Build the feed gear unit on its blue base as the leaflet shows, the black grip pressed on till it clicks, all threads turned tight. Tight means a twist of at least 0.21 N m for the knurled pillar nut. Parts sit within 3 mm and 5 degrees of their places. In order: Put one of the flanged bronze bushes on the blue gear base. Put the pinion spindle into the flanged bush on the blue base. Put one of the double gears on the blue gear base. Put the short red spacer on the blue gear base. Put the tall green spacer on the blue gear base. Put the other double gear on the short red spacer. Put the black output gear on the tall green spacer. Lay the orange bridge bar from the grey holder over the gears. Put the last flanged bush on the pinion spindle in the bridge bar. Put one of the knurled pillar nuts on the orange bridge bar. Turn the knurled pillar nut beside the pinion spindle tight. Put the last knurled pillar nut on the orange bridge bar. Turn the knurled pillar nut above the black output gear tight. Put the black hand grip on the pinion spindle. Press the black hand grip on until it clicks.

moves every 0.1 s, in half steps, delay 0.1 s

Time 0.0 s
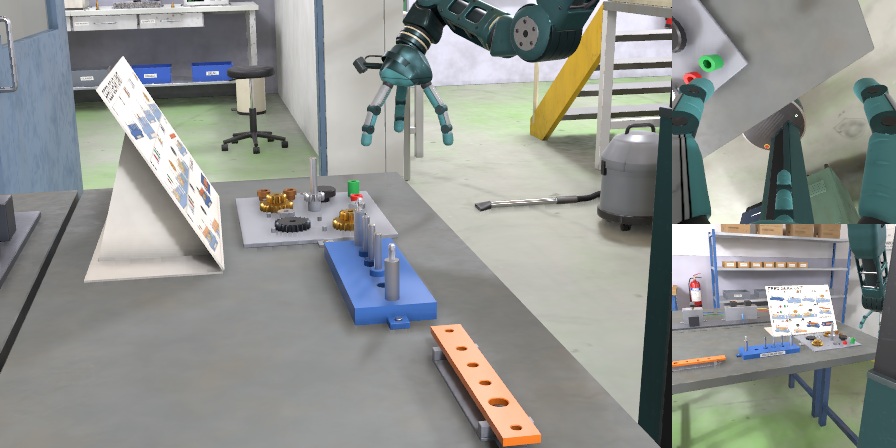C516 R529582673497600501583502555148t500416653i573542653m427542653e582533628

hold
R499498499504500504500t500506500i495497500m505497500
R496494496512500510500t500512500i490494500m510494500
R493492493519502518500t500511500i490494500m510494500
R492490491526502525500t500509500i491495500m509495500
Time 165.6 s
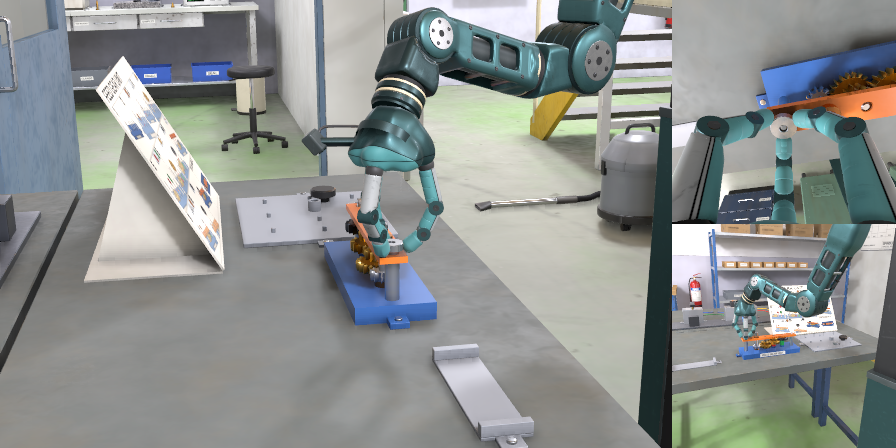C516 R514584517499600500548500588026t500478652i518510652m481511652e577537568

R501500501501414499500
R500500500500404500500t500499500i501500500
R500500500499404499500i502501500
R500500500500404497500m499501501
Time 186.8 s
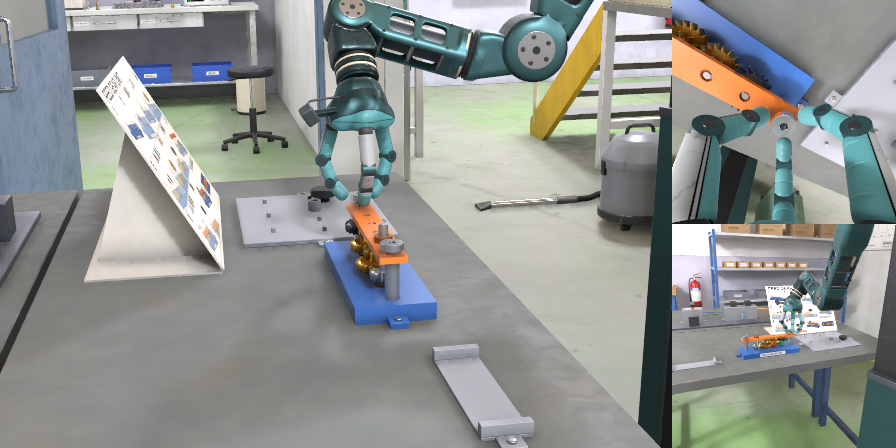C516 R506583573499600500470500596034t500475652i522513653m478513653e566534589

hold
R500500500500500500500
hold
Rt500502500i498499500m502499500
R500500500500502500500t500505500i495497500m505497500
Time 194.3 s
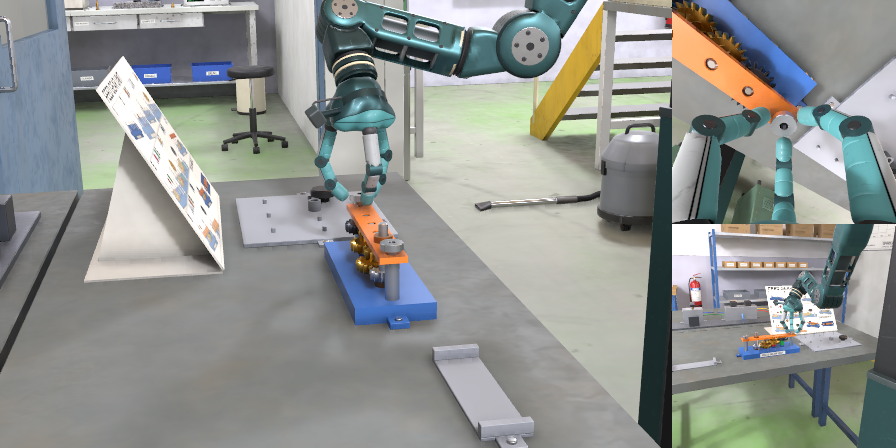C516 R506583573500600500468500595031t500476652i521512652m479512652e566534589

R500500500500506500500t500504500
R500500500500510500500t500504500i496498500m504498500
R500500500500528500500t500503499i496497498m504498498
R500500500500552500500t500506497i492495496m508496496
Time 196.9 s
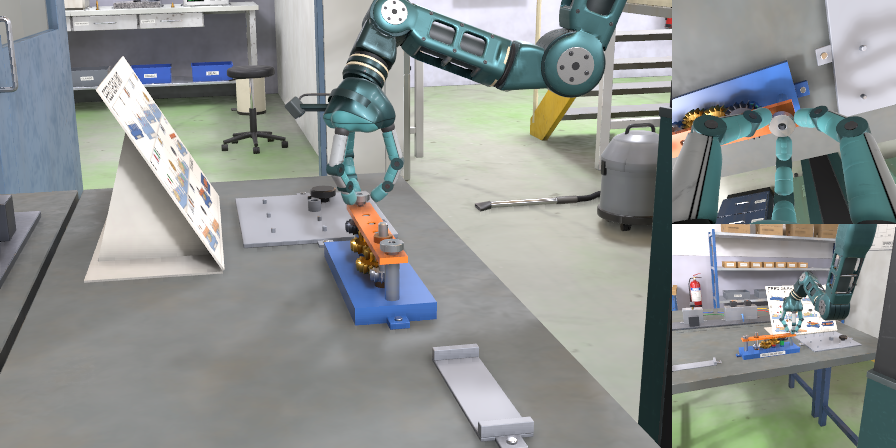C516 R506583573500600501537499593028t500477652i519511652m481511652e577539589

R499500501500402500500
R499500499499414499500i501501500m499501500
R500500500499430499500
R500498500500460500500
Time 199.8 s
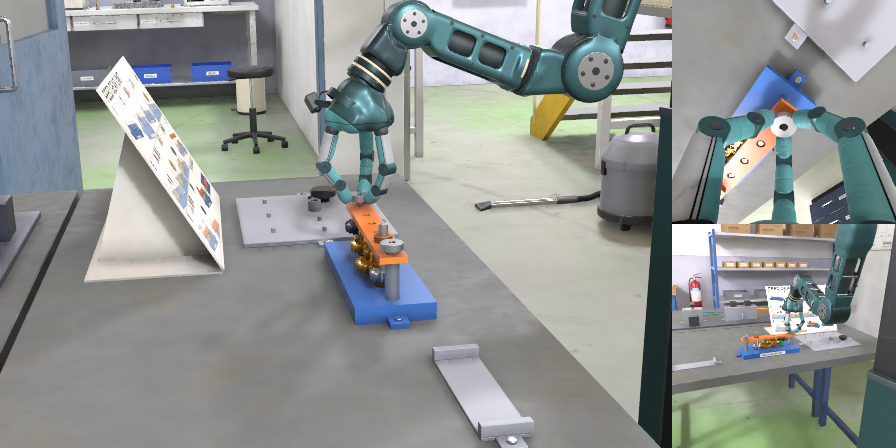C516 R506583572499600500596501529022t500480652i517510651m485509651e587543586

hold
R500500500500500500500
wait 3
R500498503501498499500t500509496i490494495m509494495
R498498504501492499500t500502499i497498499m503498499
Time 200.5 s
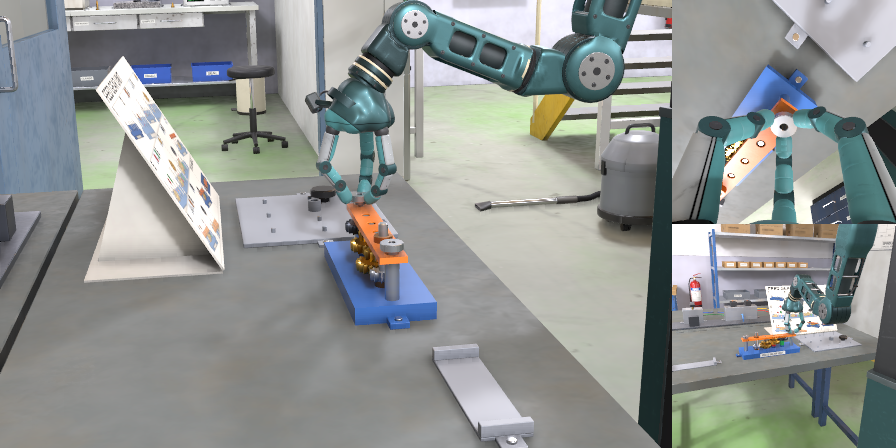C516 R506583572499600500596501529022t500480652i517510652m485509651e587543586

R498498504501476499500t500499500i501500500m499500500
R500498503499458499500t500499500i501501500m499500500
R500500503499432499500t500498500i502501500m499501500
R500500503500410500500t500498500i502501500
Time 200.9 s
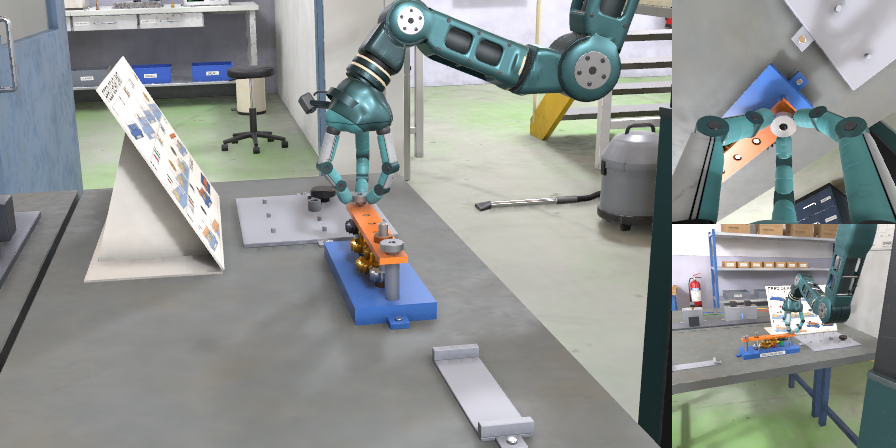C516 R506583572500600500582500558026t500478652i519511652m482510652e584542587

R499500501500400500500m499500499
R499500499500398500500
R500500500500398500500
R500500500500402500500
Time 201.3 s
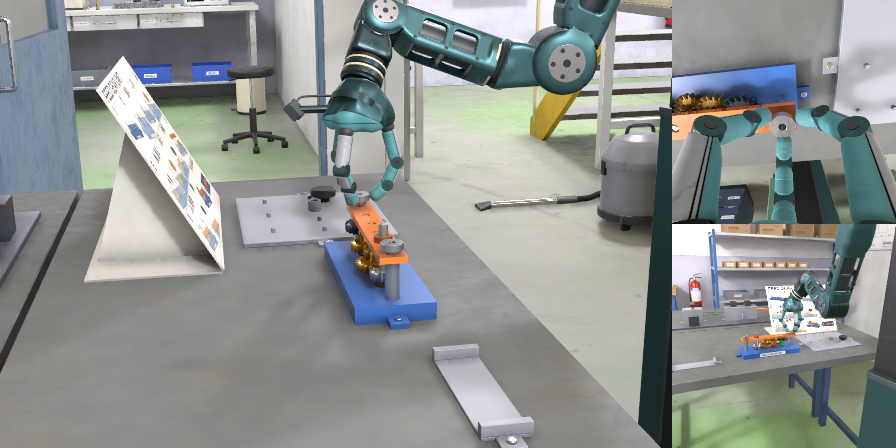C516 R506583573499600501519500598029t500476652i520512652m482511651e575538589

R499498499499414499500t500499500i501501500m498501501
R499498499500430497500m497501501
R500500500500460500500
R500500500500486500500
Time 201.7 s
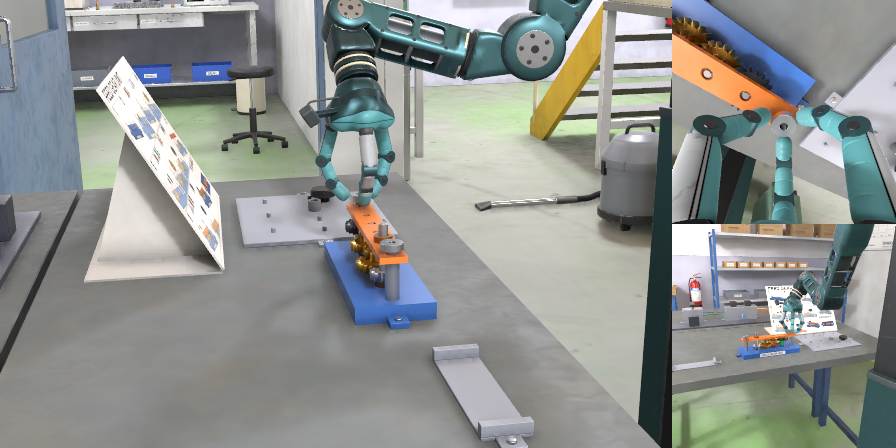C516 R506583572500600500470500595031t500475652i521512652m480512652e566534589

hold
Ri501500500m499501500
Rt500502500i498499500m501499500
R500500500500502500500t500504500i497498500m503498500
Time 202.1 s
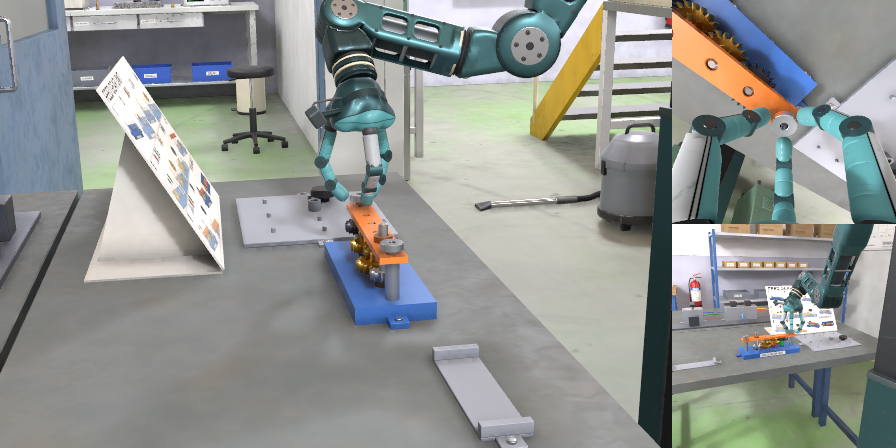C516 R506583573500600500467500594033t500475652i521512652m479512652e566534589

R500500500500504500500t500504500
R500500500500506500500t500504500i496498500m503498500
R500500500500510500500t500501499i498499499
R500500500500528500500t500504498i494496497m505497498
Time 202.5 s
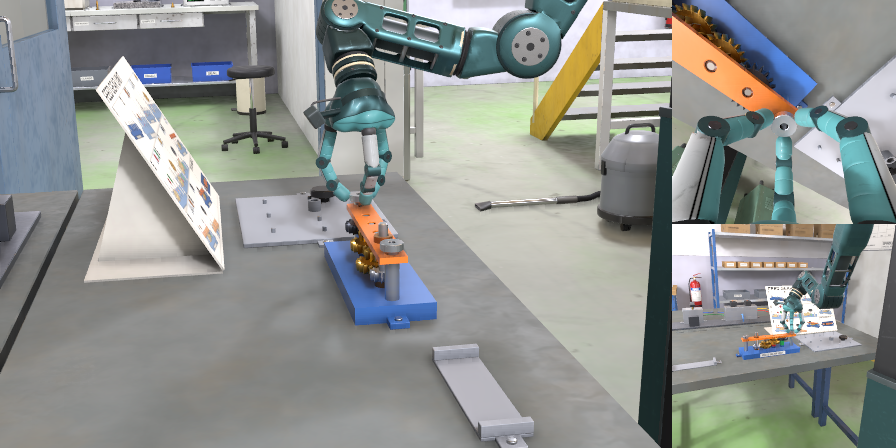C516 R506583572500600500471500596025t500479652i519511652m482510652e567534589

R501500501500552500500t500505498i493496497m506497497
R501500501500574500500t500505498i493496497
R501500501500588500500t500506497i492495496m507496496
R501500501501594501500t500508497i491495496m508495496
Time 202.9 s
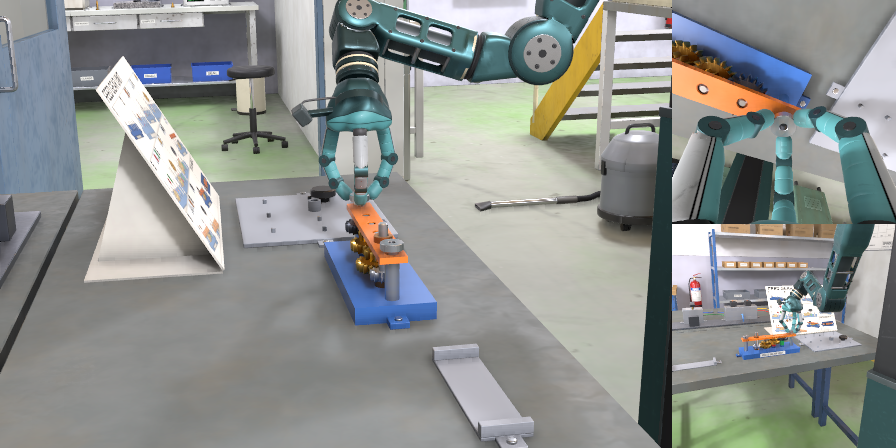C516 R506583572501600500523500597023t500480652i517510652m483510651e575538589

R501500501501596501500i490494495m509495496
R501500501500596500500t500509496i489493494m510494495
R501500501500594500500t500511495i487492493m512493494
R501500501501584501500m512492493
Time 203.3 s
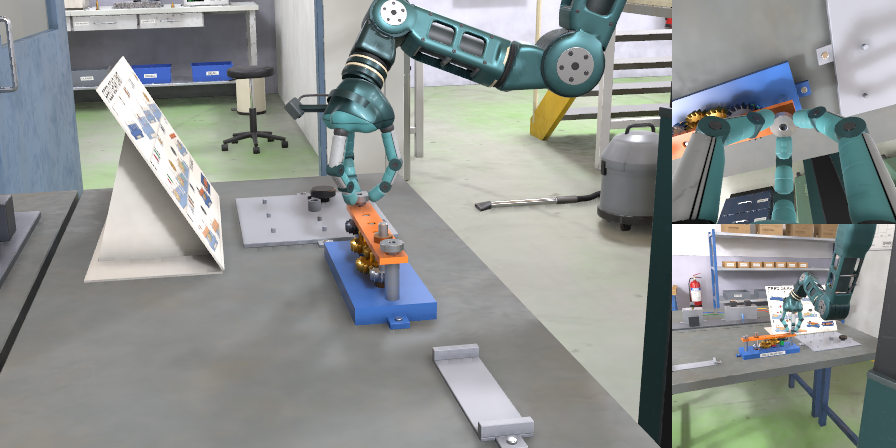C516 R506583572501600500576500565022t500480652i517510651m484509651e584542587

R501500501501568501500i487492493
R500498503501538501500i487492493
R499498501500512500500t500510496i489493494m511493494
R499498501500502500500t500511495i487492493m512492493
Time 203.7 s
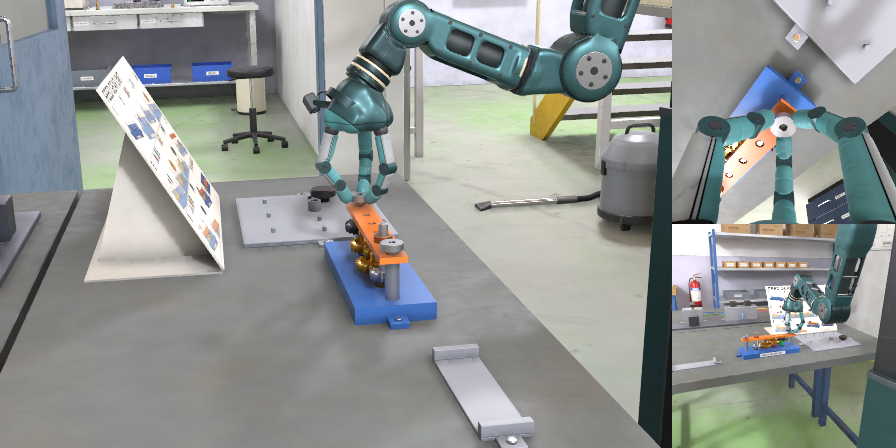C516 R506583572500600500596500529022t500480651i517510651m484509651e586543586

R500498503t500509497i489493495m510494495
Rt500505498i494496497m506496497
R501500501500498500500t500502499i498499499m502499499
R501500501500492500500t500500499i501500500m500500499
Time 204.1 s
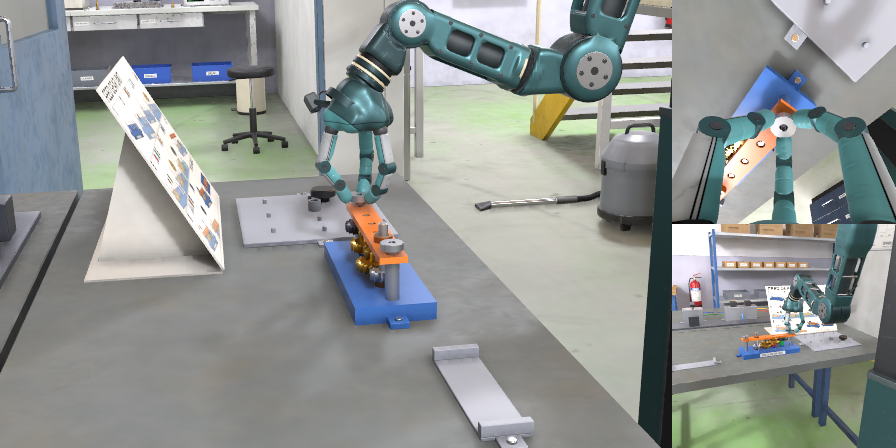C516 R506583572500600500596500529023t500480652i517510651m483510651e587543586

R500500503500476500500t500499500m499500500
R500500503501458499500t500499500i501501500m499501500
R501500501501432499500t500499500i502501500
R500500500500410500500
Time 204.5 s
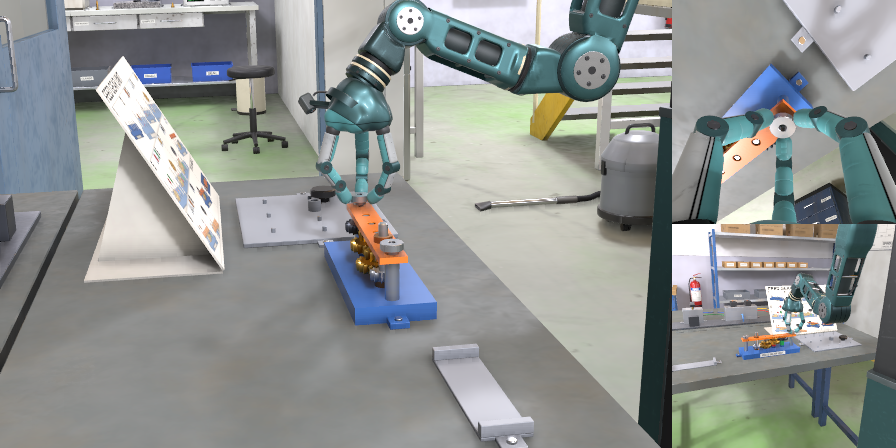C516 R506583573500600501586500551027t500478652i518511652m481511651e584542587

R500500500499400499500
R500500500499398499500t500500499
R500500500500400500500t500500499
R500500500500402500500
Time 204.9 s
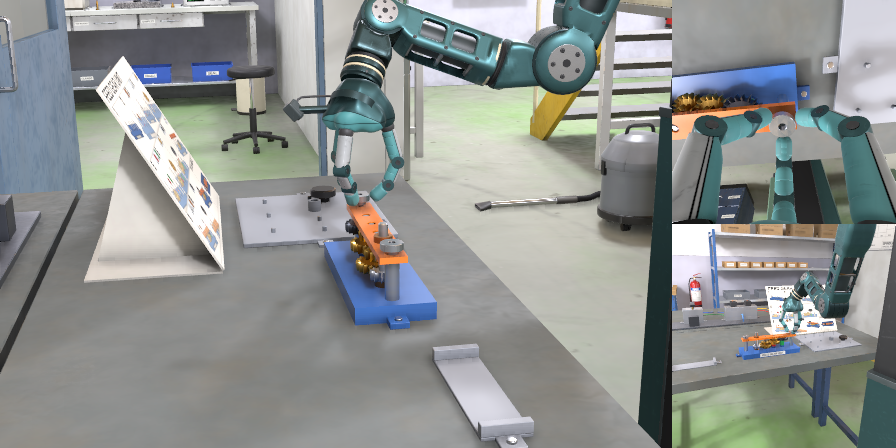C516 R506583573500600500528500596029t500477652i520511652m481511651e575538589

R497498500500412500500
R497498500499430499500m499501500
R500500500499460499500t500499501i501500500
hold
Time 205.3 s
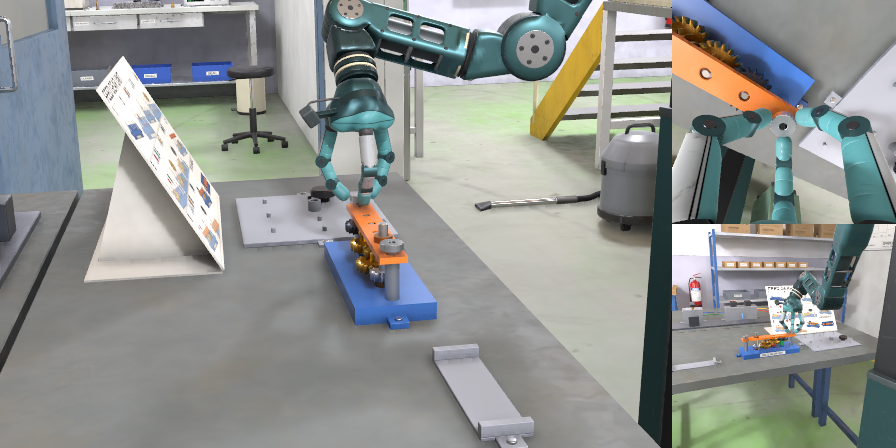C516 R506583573500600500468500595029t500477651i520512652m480511651e566534589

R500498500
R500498500500500500500i501501501m499501501
Rt500499501m498501501
hold
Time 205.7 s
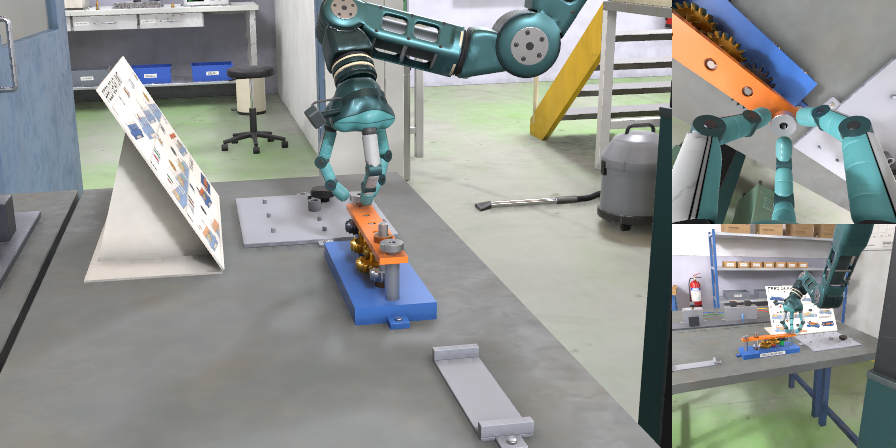C516 R506583573500600500467500595031t500476652i521512652m480512652e566534589

Rt500499500
hold
Rt500506500i495497500m504498500
R500500500501502501500t500505500
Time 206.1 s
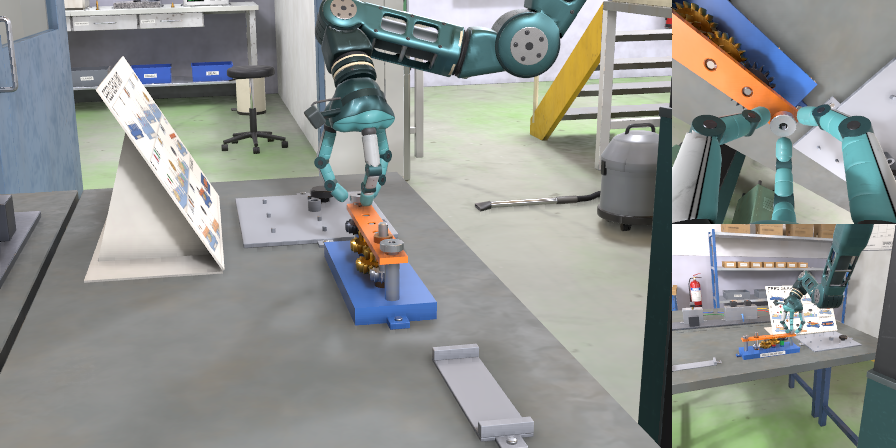C516 R506583573500600500468500595031t500476652i521512653m479512652e566534589

R500500500501504501500t500505500m504498500
R500500500500506500500t500502499i497499499m502499499
R500500500500520500500t500507496i492495495m507496496
R500500500500540500500t500511495i486492492m512493493
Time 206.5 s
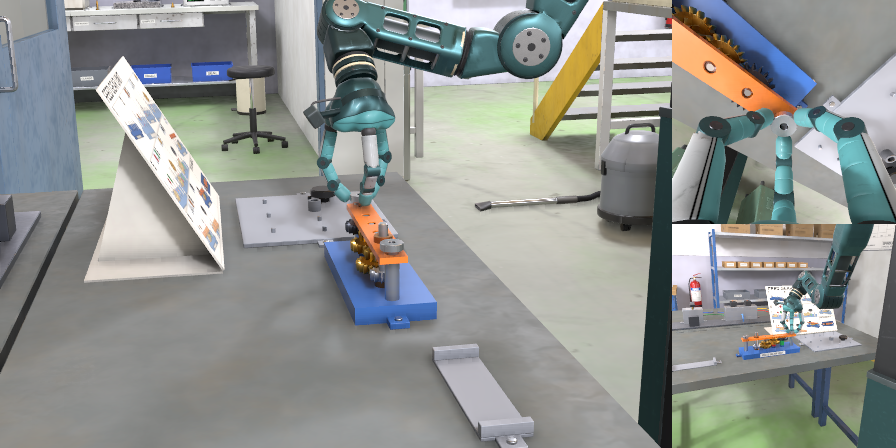C516 R506583572500600500475500597024t500479652i517510652m483510652e567535589

R501500501500562500500t500513494i485491491m514492492
R501500501500582500500t500512495i486492492
R501500501500592500500m513493494
R501498501500596500500i487492493
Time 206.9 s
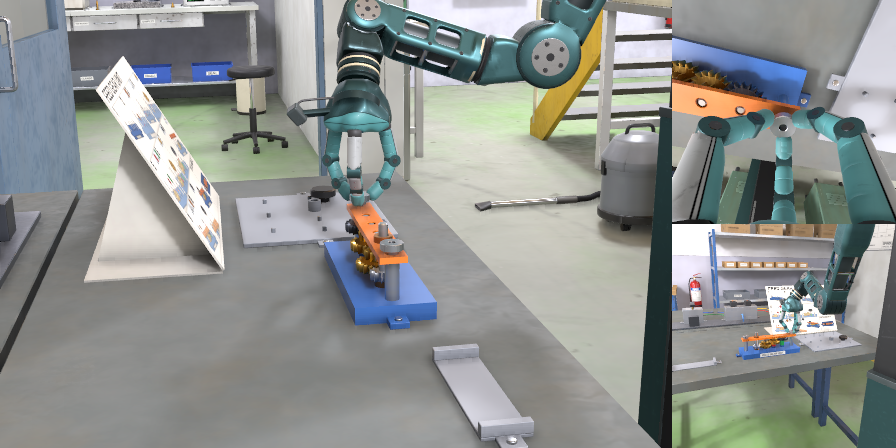C516 R506583573500600500532500595022t500480652i516509651m484509651e576539589

R501498501501596501500
R501500501501596501500
R501500501501588501500
R500498500500576503500
